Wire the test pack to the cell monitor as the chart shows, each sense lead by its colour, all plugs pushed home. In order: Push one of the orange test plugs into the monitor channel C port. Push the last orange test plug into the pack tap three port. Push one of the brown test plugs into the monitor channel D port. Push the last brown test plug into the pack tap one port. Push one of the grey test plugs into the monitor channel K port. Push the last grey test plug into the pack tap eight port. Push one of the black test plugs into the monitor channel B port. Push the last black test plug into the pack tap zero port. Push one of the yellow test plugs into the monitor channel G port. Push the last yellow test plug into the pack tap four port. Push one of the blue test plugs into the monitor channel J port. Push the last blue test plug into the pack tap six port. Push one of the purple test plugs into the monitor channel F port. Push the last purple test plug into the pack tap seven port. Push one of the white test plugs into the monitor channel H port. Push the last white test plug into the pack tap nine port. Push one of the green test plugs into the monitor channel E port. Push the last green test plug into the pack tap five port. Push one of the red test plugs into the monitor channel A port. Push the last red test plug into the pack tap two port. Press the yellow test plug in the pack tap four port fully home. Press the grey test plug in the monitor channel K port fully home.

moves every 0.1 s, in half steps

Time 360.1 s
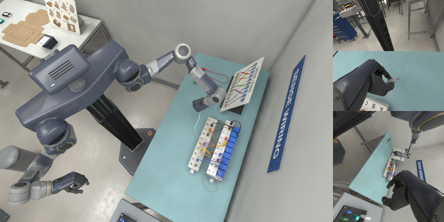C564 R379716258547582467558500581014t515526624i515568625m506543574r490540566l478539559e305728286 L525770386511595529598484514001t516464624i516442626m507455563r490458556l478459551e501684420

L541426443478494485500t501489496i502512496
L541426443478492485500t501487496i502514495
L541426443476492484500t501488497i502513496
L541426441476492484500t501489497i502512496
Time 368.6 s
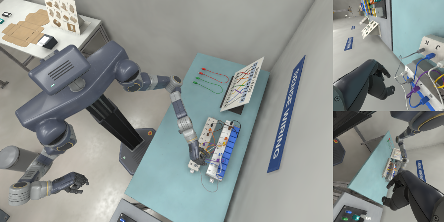C564 R378716258547582467558500581014t515526624i515568625m506543574r490540566l478539559e304728286 L526751295578553467546486588015t514474624i515432626m506456574r490460566l479461559e487733408

L480442587522510509500e527428561
L484448591523512512500
L487452594523514514500
L488456597520516515500
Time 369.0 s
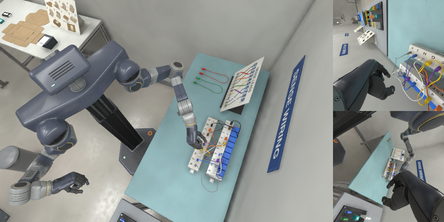C564 R379716258547582467558500581014t515526624i515568625m506543574r490540566l478539559e304728286 L522740315571563470555476580015t514474624i515432626m506456574r490460566l479461559e490717423

L491458600517518516500
L494460599514518519500
L494462599511520522500
L496462600507522525500
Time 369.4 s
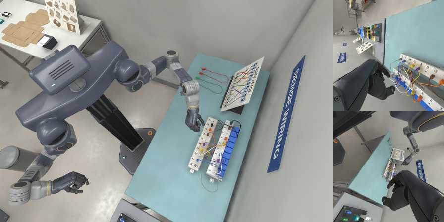C564 R379716258547582467558500581014t515526624i515568625m506543574r490540566l478539559e304728286 L520732336558575468568476569015t514474624i515432626m506456574r490460566l479461559e484708436

L498466594499522528500
L499472582490520529500
L500480558486516524500
L502488533486510518500
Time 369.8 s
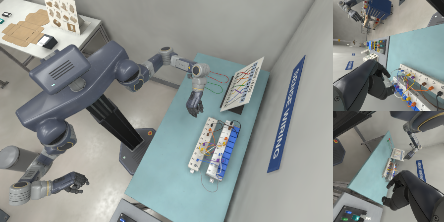C564 R379716259547582467558500581014t515526624i515568625m506543574r490540566l478539559e304728285 L519727353538582457581493558015t514474624i515432626m506456574r490460566l479461559e478708441

L501496513489506511500
L498498504
hold
hold
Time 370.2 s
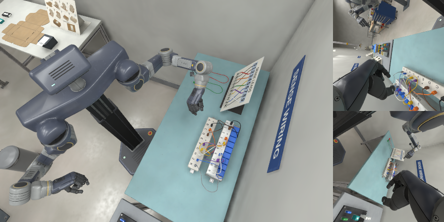C564 R379716258546582467558500581014t515526624i515568625m506543574r490540566l478539559e304728285 L519726354532582452583500556015t514474624i515432626m506456574r490460566l479461559e477709441

hold
L499500502 B500502501
B500510506
B500521514
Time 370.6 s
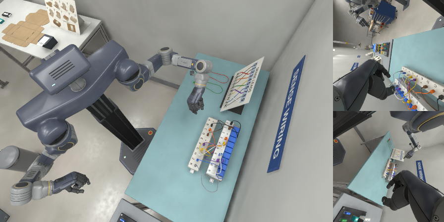C564 R381716259547582468557500582014t515526624i515568625m506543574r490540566l478539559e306728286 L521726357533582453582499557015t514474624i515432626m506456574r490460566l479461559e478709442

B500532522
B500541528
B499549533
B499555537
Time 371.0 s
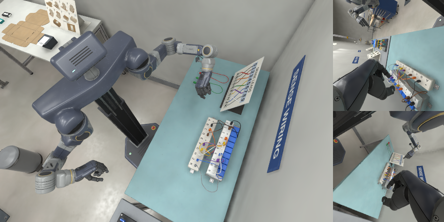C564 R405716274550582472549500587014t515526624i515568625m506543574r490540566l478539559e325728292 L535726384537582456576500564015t514474624i515432626m506456574r490460566l479461559e483709462

B499559540
B499560541
B499560541
B499559540
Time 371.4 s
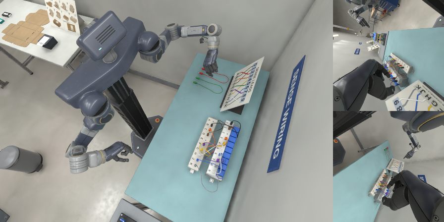C564 R433716297553582478538500592014t515526624i515568625m506543574r490540566l478539559e352728304 L549726422542582461568500573015t514474624i515432626m506456574r490460566l479461559e487709493

B499555537
B499548533
B499540528
B500531522
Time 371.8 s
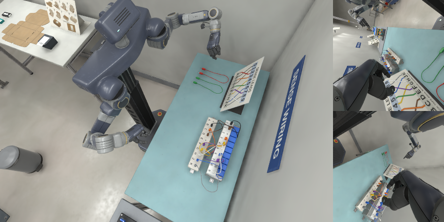C564 R454716317554582483529501596014t515526624i515568625m506543574r490540566l478539559e372728317 L557726453546582465561500580015t514474624i515432626m506456574r490460566l479461559e488709518

B500521514
B500510507
hold
hold
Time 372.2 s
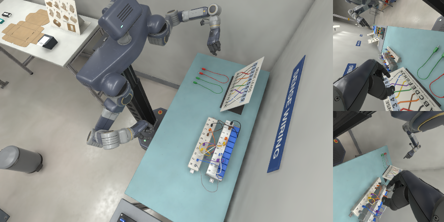C564 R457716320555582484528500596014t515526624i515568625m506543574r490540566l478539559e378728321 L557726458547582466559500581015t514474624i515432626m506456574r490460566l479461559e488709525

hold
hold
hold
L500502506500502511500
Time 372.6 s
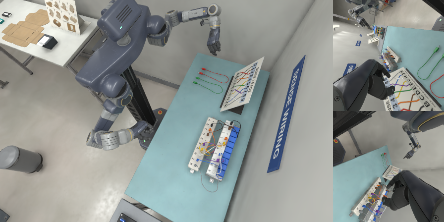C564 R457716320555582484527500596014t515526624i515568625m506543574r490540566l478539559e378728320 L557726457547582466559500581015t514474624i515432626m506456574r490460566l479461559e488709525

L497502503499502523500
L498502499499502528500
L496504498501504529500
L493516495504504532500
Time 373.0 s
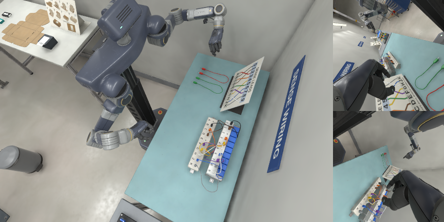C564 R457716320555582484527500596014t515526624i515568625m506543574r490540566l478539559e378728321 L556728458526590466560513579015t514474624i515432626m506456574r490460566l479461559e495706524

L488532493505502535500
L485546489507502535500
L481556488510504534500
L478566485512504533500
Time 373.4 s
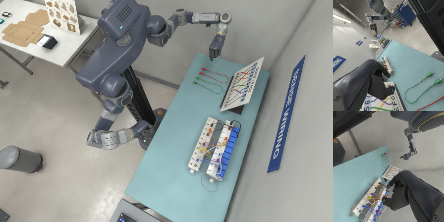C564 R457716320555582484527500596014t515526624i515568625m506543574r490540566l478539559e378728321 L552739455500596471557523579015t514474624i515432626m506456574r490460566l479461559e502705521

L475572483516502535500
L473578482519504534500
L473580482519504532500
L473584482521502528500
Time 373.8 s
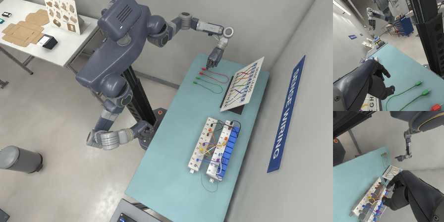C564 R457716320555582484528500596014t515526624i515568625m506543574r490540566l478539559e378728321 L546757452475596486552526581015t514474624i515432626m506456574r490460566l479461559e508709515

L473584482524502527500
L471584482526502526500
L473582482527502524500
L474576485528502522500
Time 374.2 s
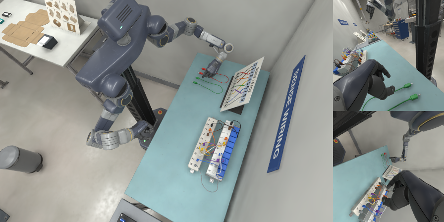C564 R457716320555582484528500596014t515526624i515568625m506543574r490540566l478539559e378728321 L539775449457590505549519585015t514474624i515432626m506456574r490460566l479461559e515714507

L475572488530504521500
L476566490532504517500
L479558494531504515500
L484542498526502511500
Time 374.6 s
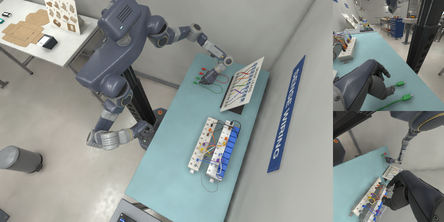C564 R457716320555582484527500596014t515526624i515568625m506543574r490540566l478539559e378728321 L534788448446581524550507586015t514474624i515432626m506456574r490460566l479461559e522718497

L489526500519502506500
L493512501510502502500
hold
hold
hold
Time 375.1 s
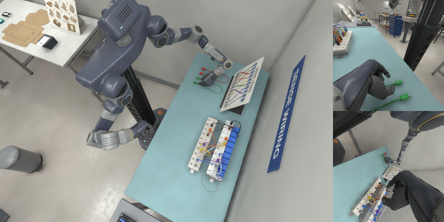C564 R457716320555582484527500596014t515526624i515568625m506543574r490540566l478539559e378728321 L533791448444577532551501586015t514474624i515432626m506456574r490460566l479461559e524719493

L487500505
L476504512
L468512515500502500500e477512519
L468520515
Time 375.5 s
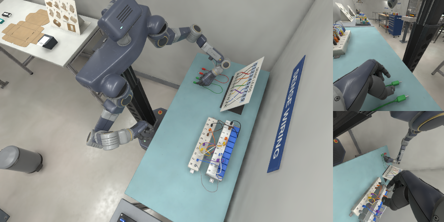C564 R457716320555582484527500596014t515526624i515568625m506543574r490540566l478539559e378728321 L529792450445577532551500586015t514474624i515432626m506456574r490460566l479461559e521720496

L478528512503502499500
L489536506
L497530503500500500500
L497518501
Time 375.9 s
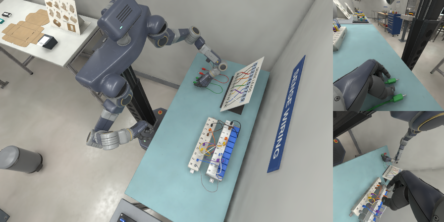C564 R457716320555582484527500596014t515526624i515568625m506543574r490540566l478539559e378728321 L526799452445577534552500586015t514474624i515432626m506456574r490460566l479461559e519723495

L497508501
hold
Lt499496500i500505500
hold
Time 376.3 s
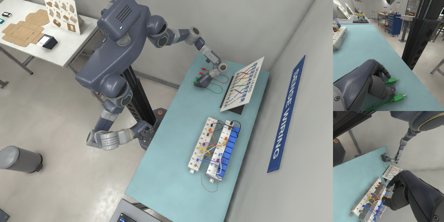C564 R456716320555582484527500596014t515526624i515568625m506543574r490540566l478539559e378728321 L526799451445577533552500586014t516474624i516434626m506456574r490460566l479461559e519723495

Lt499496500i500505500
Lt499496500i500507500
Lt499496500
Lt499496500i500508499
